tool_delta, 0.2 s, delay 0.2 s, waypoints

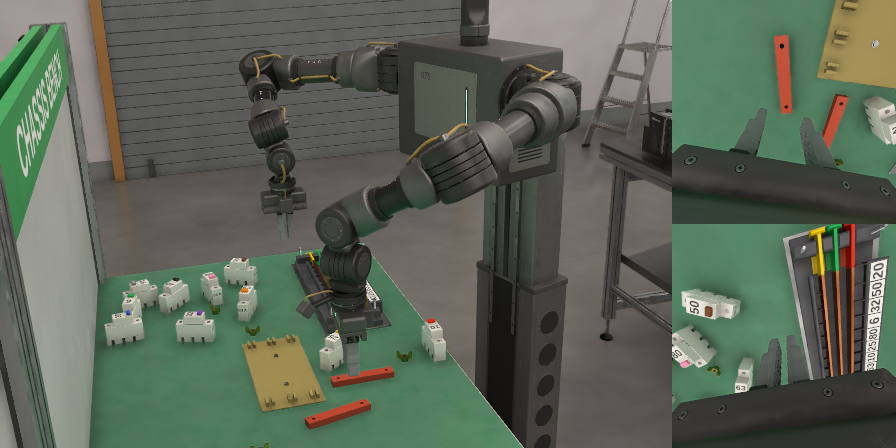R -160 754 1922, 1 100 0, 97 -1 23, 9. L -5 782 1325, 1 100 1, -16 0 99, 42. Base. Camera 895, -1 35 94, 100 4 0

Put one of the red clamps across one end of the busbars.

R540497500501501500501 L525494514501501470500 B500500500
